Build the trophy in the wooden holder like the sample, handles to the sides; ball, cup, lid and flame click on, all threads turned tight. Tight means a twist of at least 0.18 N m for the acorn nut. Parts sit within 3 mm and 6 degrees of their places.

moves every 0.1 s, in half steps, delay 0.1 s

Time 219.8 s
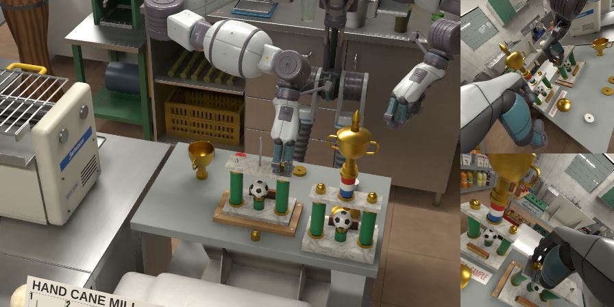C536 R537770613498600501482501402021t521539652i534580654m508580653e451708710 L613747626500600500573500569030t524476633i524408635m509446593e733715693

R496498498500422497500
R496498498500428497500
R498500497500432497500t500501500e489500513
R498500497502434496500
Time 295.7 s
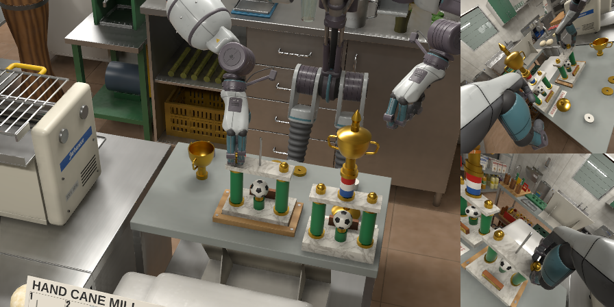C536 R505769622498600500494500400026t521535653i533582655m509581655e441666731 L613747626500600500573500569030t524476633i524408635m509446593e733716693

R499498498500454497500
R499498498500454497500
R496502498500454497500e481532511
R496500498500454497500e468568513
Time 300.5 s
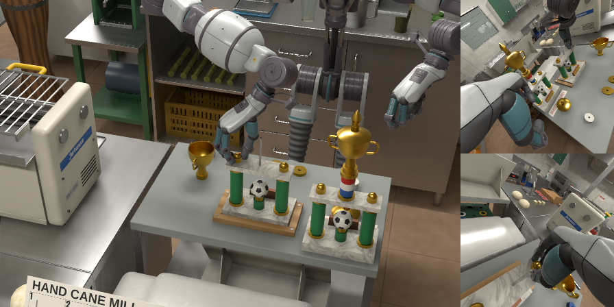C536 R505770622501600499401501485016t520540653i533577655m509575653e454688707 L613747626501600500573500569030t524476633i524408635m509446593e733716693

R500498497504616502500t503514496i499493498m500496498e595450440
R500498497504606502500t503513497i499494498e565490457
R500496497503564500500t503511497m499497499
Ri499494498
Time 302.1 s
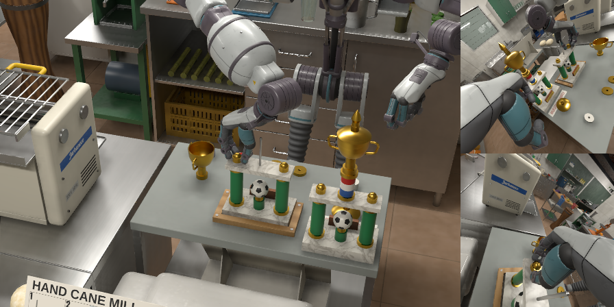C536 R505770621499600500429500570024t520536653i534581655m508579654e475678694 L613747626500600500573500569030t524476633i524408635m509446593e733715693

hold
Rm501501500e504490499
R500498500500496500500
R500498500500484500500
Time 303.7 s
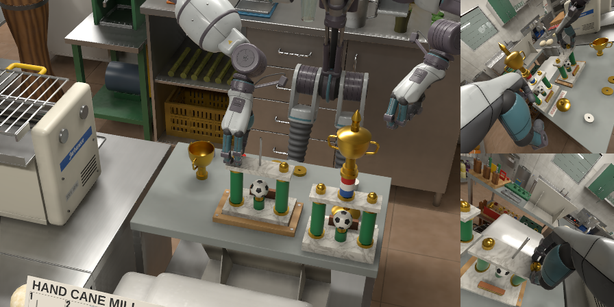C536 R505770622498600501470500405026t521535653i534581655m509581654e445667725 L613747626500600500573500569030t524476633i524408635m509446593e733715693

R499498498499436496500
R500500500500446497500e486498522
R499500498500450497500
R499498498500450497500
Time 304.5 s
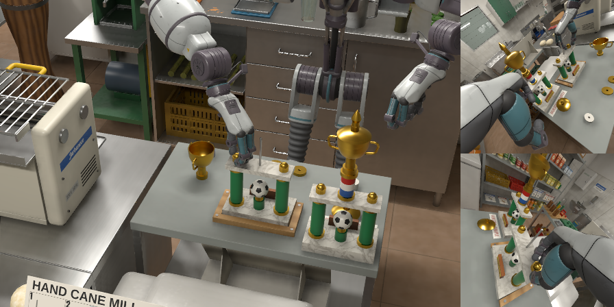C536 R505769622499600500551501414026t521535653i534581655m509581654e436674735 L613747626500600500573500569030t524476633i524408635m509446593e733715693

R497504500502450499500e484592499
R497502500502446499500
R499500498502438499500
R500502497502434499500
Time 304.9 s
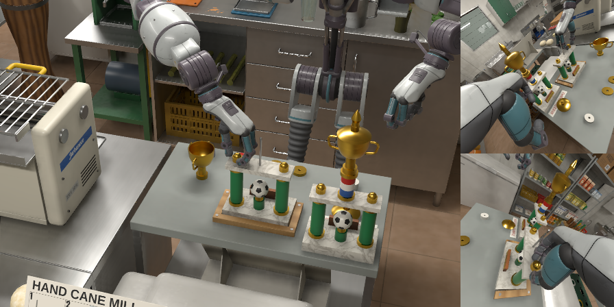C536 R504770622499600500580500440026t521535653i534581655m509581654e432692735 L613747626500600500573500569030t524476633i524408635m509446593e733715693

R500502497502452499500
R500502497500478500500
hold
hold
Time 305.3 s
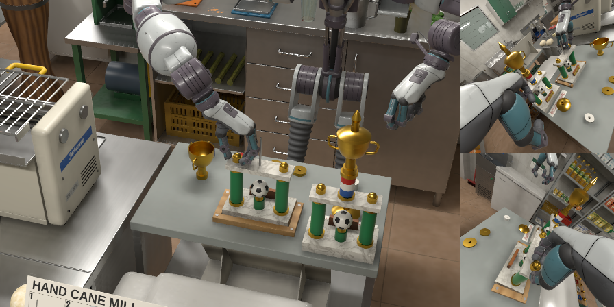C536 R504770621500600499594500465026t521535653i534581655m509581654e435699730 L613747626500600500573500569030t524476633i524408635m509446593e733716693

hold
R500500500
Rt500502500i500497500m500498500
R500502500t500505500i500495500m500495500
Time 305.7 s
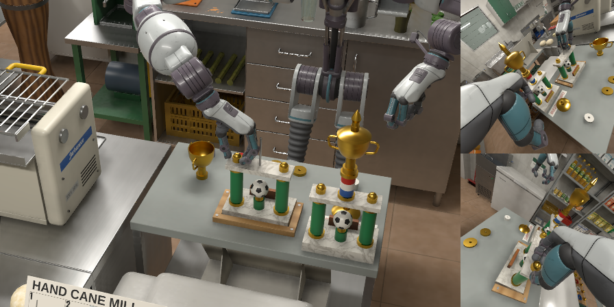C536 R504770622500600500594500465026t521535653i534581655m509581654e435699730 L613747626500600500573500569030t524476633i524408635m509446593e733715693

hold
Rt500504499i499497499m500499499
R500500500500502500500t501512496i499493497m499495497
R500500500500514500500t502519493i498490496m499492496e496486508
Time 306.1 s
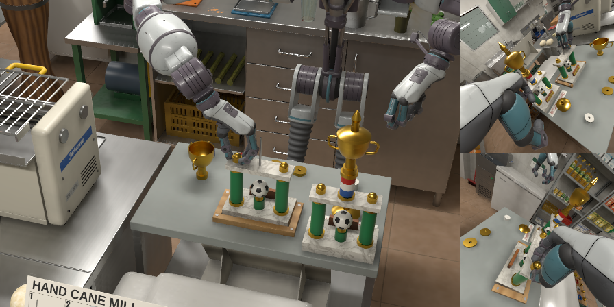C536 R505770622500600500593500465018t521539653i534577655m509578654e435699730 L613747626500600500573500569030t524476633i524408635m509446593e733716693

R500500500500528500500t502517494
R501498502500544500500t502518494i498489497m500493498
R501498502500554500500e486462529
R501498502498558501500t503520493i498488496m500492497
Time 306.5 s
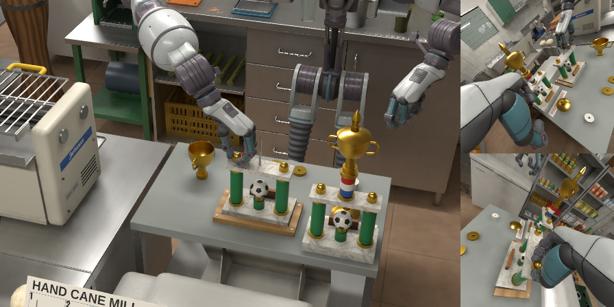C536 R504770622499600500582501442014t521541652i534576654m509576653e433696733 L613747626500600500573500569030t524476633i524408635m509446593e733715693

R501498502497558500500t504523492i498487495m500491496
R501498502499556498500t504524492e501448512
R500498500500554500500t504522492i497488496e503460505
R503498500498554501500t504521493i497489497m499491497e498498504
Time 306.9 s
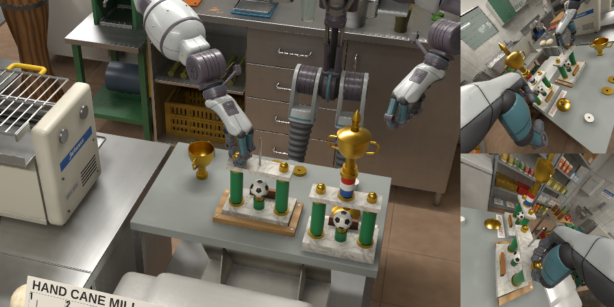C536 R505770622500600500551500414014t520541652i535575654m509576653e432686737 L613747626500600500573500569030t524476633i524408635m509446593e733715693

R503498500498556501500t504519494i498490497m499493497e496520501
R500500500500560500500t504518495
R499498498500564500500t504515495i498491497m500494498
R502498499498568501500t503514496m500495498
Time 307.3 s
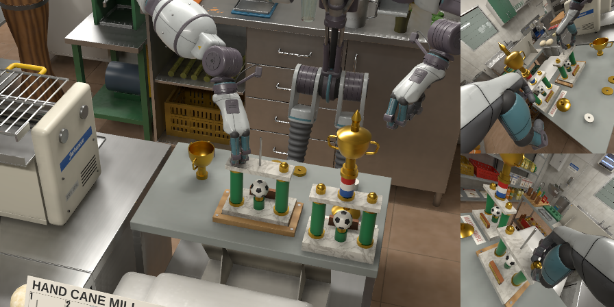C536 R505770622500600500511500401014t521541652i535576654m508575653e432686737 L613747626500600500573500569030t524476633i524408635m509446593e733716693

R502498499498576501500t503512496i498492497m500497499e526494457
R502498499500588500500
R502498499501600502500t503511497i498493498e555492422
R502498496501608502500t502512497i498492498e569494410
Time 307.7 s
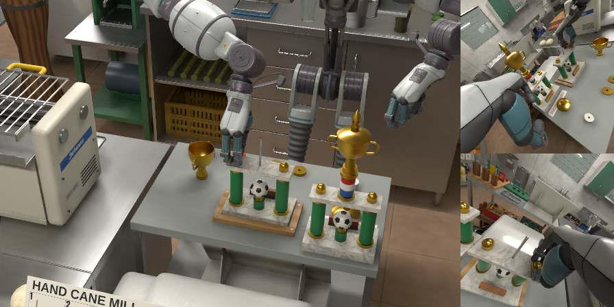C536 R505770622501600500452500412014t521541652i534576654m508575653e437687729 L613747626501600500573500569030t524476633i524408635m509446593e733716693

R502498496501614502500t502515495i498491497m500496498
R502498499501616502500t503515495e582512408
R502498499502616503500m500496499e586498414
R502498499504614502500t504516496i498491498m500495499e598456421
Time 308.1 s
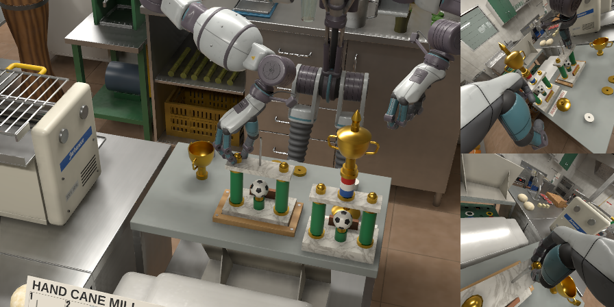C536 R506770622501600499406501467014t520540652i534575654m508575653e451688711 L614747626501600500573500569030t524476633i524408635m509446593e733716693

R502498499504616502500e602430433
R502496499503616500500e596442442
R500496500503602500500t503514496i498492497m500496499e564484459
R499498498503560500500t502510497i498493497m500498499
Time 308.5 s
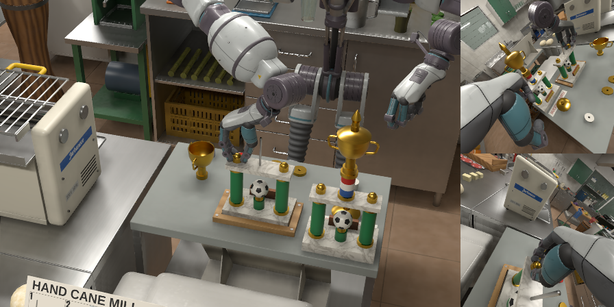C536 R506770621499600499418500558014t521541653i534576655m508575654e470678697 L614747626501600500573500569030t524476633i524408635m509446593e733715693

R498498501t502506498i499494498m500499499
Rt502504499i499495499m501500500
hold
Rt502505499i499497499
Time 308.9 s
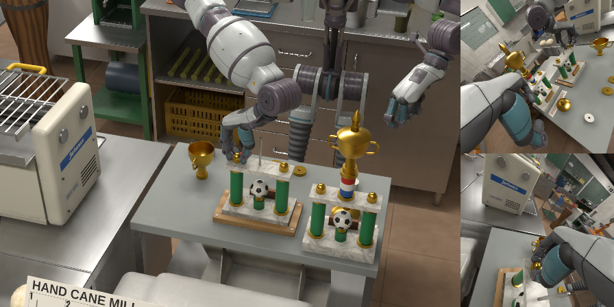C536 R505770621499600500429500570016t521539653i534575655m509575654e474679694 L613747626500600500573500569030t524476633i524408635m509446593e733715693

Rt500502500i500499500m499500500e504488499
R500498500t499500500i500500499
Ri500501500m499501500
Rt500499499
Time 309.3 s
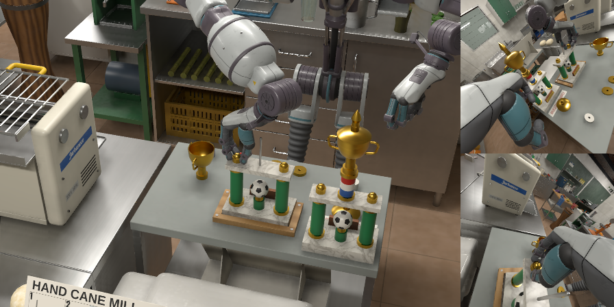C536 R505770621499600500429499570018t520538653i534576655m508576654e475677694 L613747626500600500573500569030t524476633i524408635m509446593e733716693

Ri500501500m500502500
Rt500497500i500503500m500503500
Rt500497500i500504499
Rt500498500
Rt501499500m501501500
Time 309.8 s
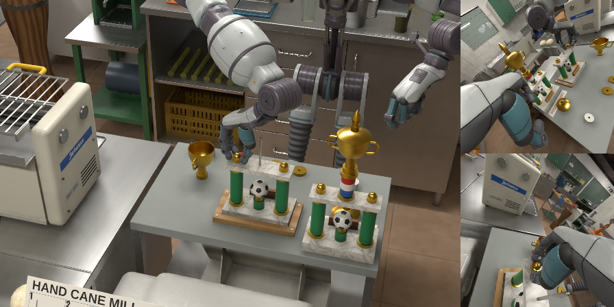C536 R505770621499600500429499570023t520536653i534580655m508579654e475677694 L613747626500600500573500569030t524476633i524408635m509446593e733715693

Rm501501500e503492500
R500498500m501501500e507484500
R501496502500496500500m500501500e509482499
R501498502500484500500m500501500e502482503
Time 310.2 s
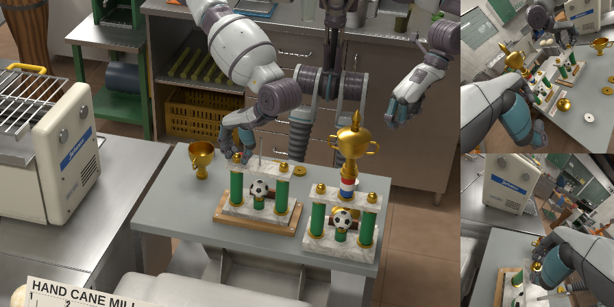C536 R505770621499600500429499570026t521535653i534581654m509580654e475676694 L613747626500600500573500569030t524476633i524408635m509446593e733716693

R500500500500464500500
R500502500500428500500
R498498501500400500500
R500496503500386500500
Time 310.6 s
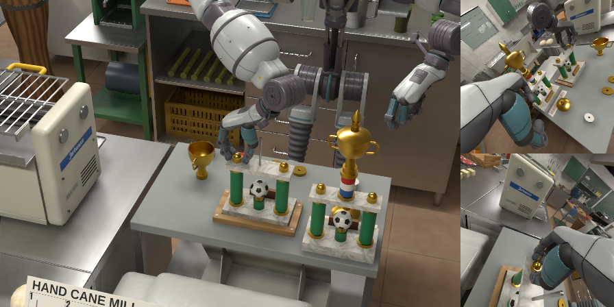C536 R506770621499600500411499546026t521535653i534581654m509581654e474672696 L613747626500600500573500569030t524476633i524408635m509446593e733716693

R502498506500384500500
R501498504497384500500e428474571
R500500503499384498500
R500500503499384498500e418492588
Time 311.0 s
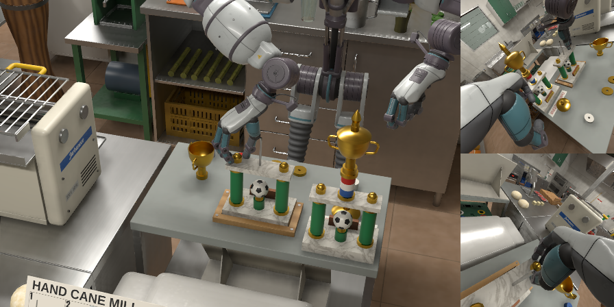C536 R505770622499600501407499464026t521535653i534581654m509581654e461666708 L613747626500600500573500569030t524476633i524408635m509446593e733716693

R497502502499388498500
R497498500499396498500e428508582
R498500501499404496500
R498498501499420496500e459506553
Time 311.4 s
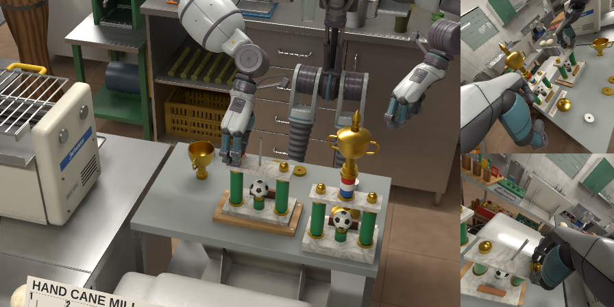C536 R505770622498600501463500407026t521535653i534581654m509581654e445666725 L613747626500600500573500569030t524476633i524408635m509446593e733715693

R497498500498438497500
R499500498499448498500e489496520
R498498497500450497500
R498498497500452497500
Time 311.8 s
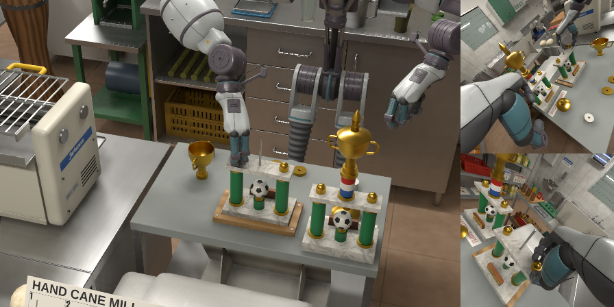C536 R505770623498600500513501401026t521535653i534581654m509581654e440666733 L613747626500600500573500569030t524476633i524408635m509446593e733716693

R499502498500454497500e480538509
R499500498500454497500e468572513
R496500498500454497500e466592514
R496498498499454498500e473596510
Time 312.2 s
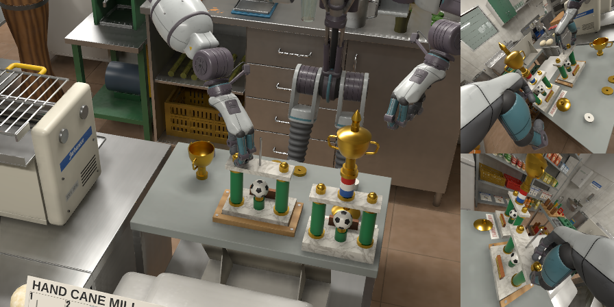C536 R505770622499600500547501412026t521535653i534581654m509581654e436673735 L614747626500600500573500569030t524476633i524408635m509446593e733716693

R497500500500452500500e482592503
R498504501502446499500
R499500498502438499500
R500502497502434499500
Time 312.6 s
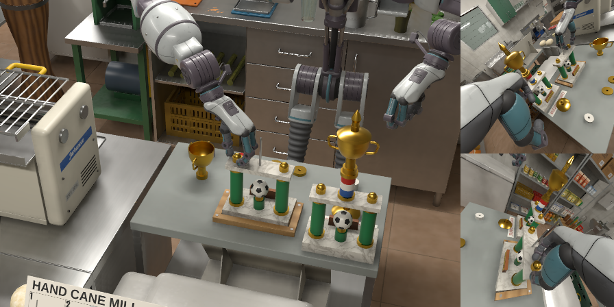C536 R504770622499600499576500435026t521535653i534581654m509581654e432691735 L613747626500600500573500569030t524476633i524408635m509446593e733715693

R500504497502450499500
R500502497500476500500
R500500500501494502500
hold
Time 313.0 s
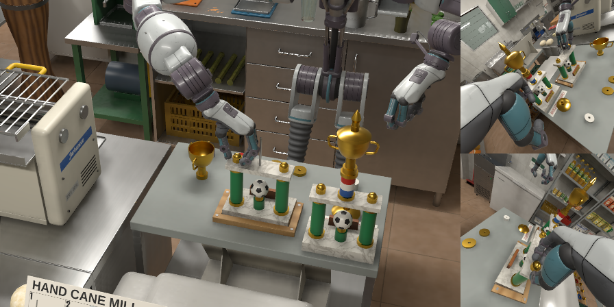C536 R505770621500600499593500465026t521535653i534581654m509581654e435699730 L613747626500600500573500569030t524476633i524408635m509446593e733715693

hold
hold
Rt500501500m500499500
R500502500t500504500i499497500m500495500
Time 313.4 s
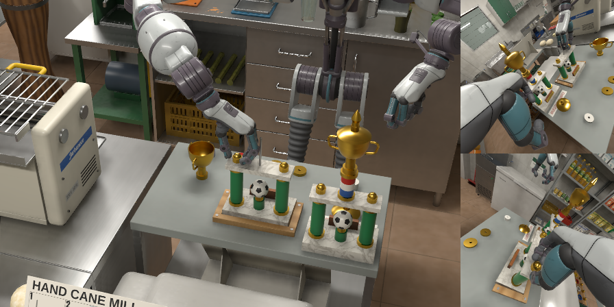C536 R505770622500600500594500465026t521535653i534581654m509581654e435699730 L613747626500600500573500569030t524476633i524408635m509446593e733715693

hold
R498500501500502500500i500497500m500496500
R500500500500512500500t500498500i500497500m500501500e496488508
R500500500500526500500t501511497i499496499m500494497
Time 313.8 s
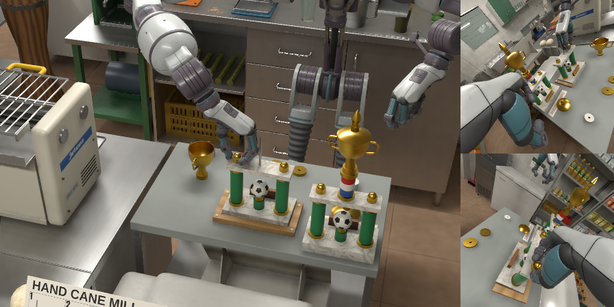C536 R505770622500600500593500464020t521538653i534579654m509578655e435699730 L613747626500600500573500569030t524476633i524408635m509446593e733715693

R500500503500542500500t503524492i498490497m499488495
R500500503500554500500t503529490i498488496m499486494e485462530
R501500502497558500500t504530489i498486495m499485494
R501500502497558500500t504531487i498485494m499484493
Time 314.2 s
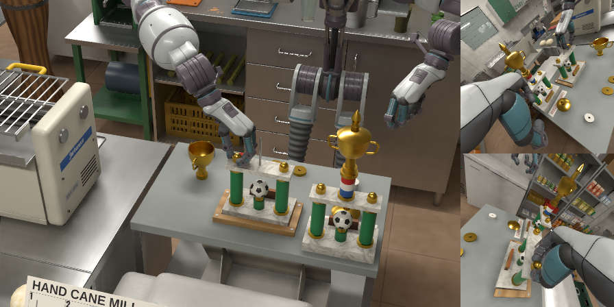C536 R504770622499600501579501439016t521541652i533577654m509576654e433693734 L613747626500600500573500569030t524476633i524408635m509446593e733715693

R503500500498556501500t504530488e503444510
R503500500500554500500t503527489i498486495m499486493
R503500500500552500500t503525491i498488496m499487494e499486506
R503500500500552500500t503522492i498489497m500488495e492530503
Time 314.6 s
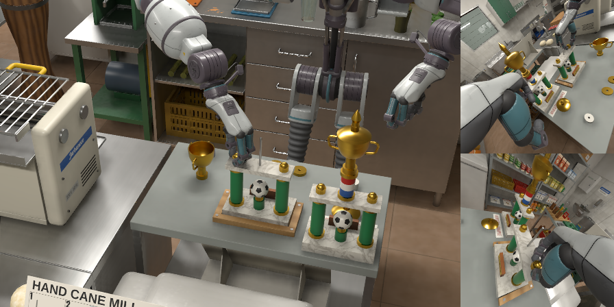C536 R505770622500600500547500412015t521541652i534577654m508576654e433682737 L613747626500600500573500569030t524476633i524408635m509446593e733715693

R502498499498558501500t504520493i498490497m500490496e493546497
R502498499498566501500t504518494i498491497m500491497
R503498498498572501500t504517495
R503498498500580503500t504516495i498491497m500492497
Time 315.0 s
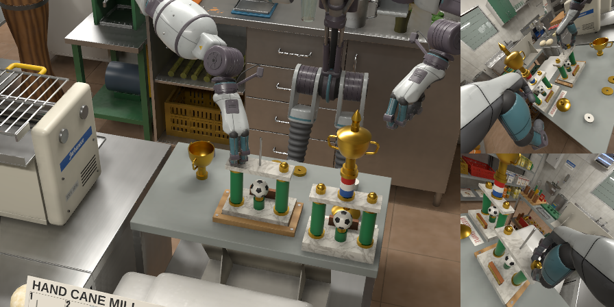C536 R505770623500600500506500400014t520542652i534577654m508575654e432689737 L613747626501600500573500569030t524476633i524408635m509446593e733716693

R503498498501590502500t503516495i498492497m501493497e539496438
R502498496500600500500t503515495m501494497
R502498496500608503500e567496411
R502498496500612503500t504517495i498493498
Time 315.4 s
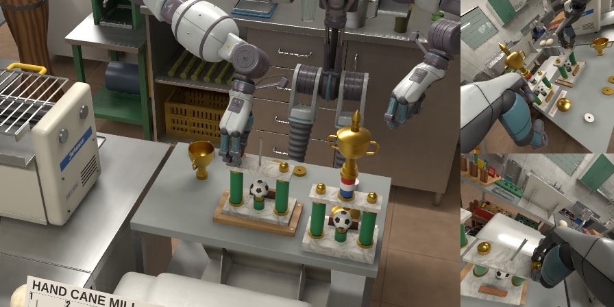C536 R505770622501600500444501417015t520540652i534576654m509575654e439689725 L613747626500600500573500569030t524476633i524408635m509446593e733715693

R502498496502616503500t504519494i498492498m499493497e582510408
R503498498504616502500t504520493e590486412
R503500498504616502500i498491497e601440418
R500498497502616503500t504521494i498489497m500491497e608416428
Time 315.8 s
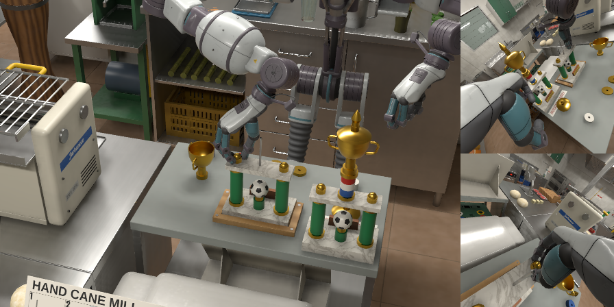C536 R506770622501600499401501487015t520541652i534577654m508574653e455689707 L613747626501600500573500569030t524476633i524408635m509446593e733715693

R499498498502616503500e593444441
R499496498503602500500e567476460
R499498498502558499500t505519494i498492497m500492497
R498498501502518499500t504515496i498493498m500494498
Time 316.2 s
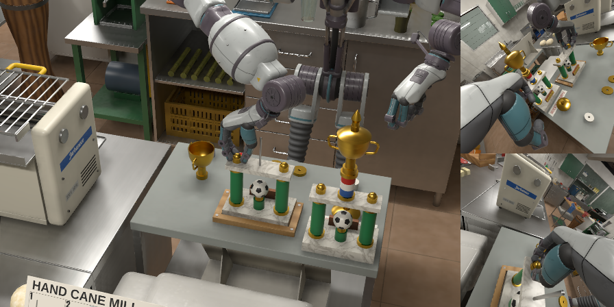C536 R506770621499600499423500564014t520541653i534576654m509574654e473678695 L614748626500600500573499569030t524476633i524408635m509446593e733716693

Rt504511497i498495498m500495498
Rt503509498i499496499m500497499
Rt502506498i499497499m500498499
R498498501t500502500i500499500m500499500
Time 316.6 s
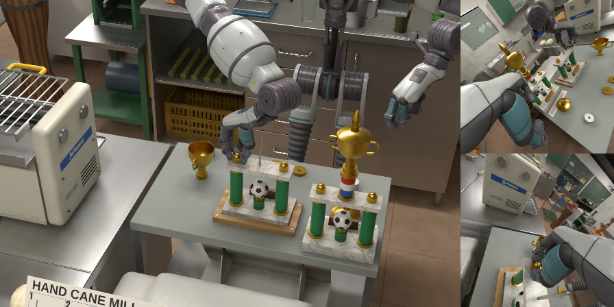C536 R506770621499600499429500570015t521540653i534577654m509574654e474678694 L613747626500600500573500569030t524476633i524408635m509446593e733715693

Rt499500500i500499500m500501500
Ri500501500
Rt500500499m500501500
Ri500502500m500501500
